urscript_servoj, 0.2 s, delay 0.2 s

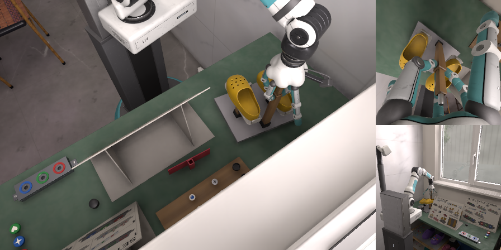R joints -7 30 87 0 63 137, 645 76 215, -1 0 -100, -64 -77 0, 17, tips 0 -18 147, 106 -35 135, 10 14 147, -9 12 146, -105 -34 136. Torso joints 684. Camera 800 -388 867, -36 28 -89, 68 73 -5
servoj([-0.1277, 0.5267, 1.5163, 0.0020, 1.1023, 2.3900])
rq_move(227)
set_thumb([0.000, -0.018, 0.147])
set_index([0.106, -0.035, 0.135])
set_middle([0.010, 0.014, 0.147])
set_ring([-0.009, 0.012, 0.146])
set_little([-0.105, -0.034, 0.136])
set_torso([0.684])

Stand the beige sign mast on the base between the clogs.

servoj([-0.1286, 0.5295, 1.5203, 0.0021, 1.0949, 2.3907])
rq_move(230)
set_index([0.108, -0.035, 0.134])
set_middle([0.009, 0.014, 0.147])
set_ring([-0.009, 0.011, 0.146])
set_little([-0.104, -0.034, 0.136])
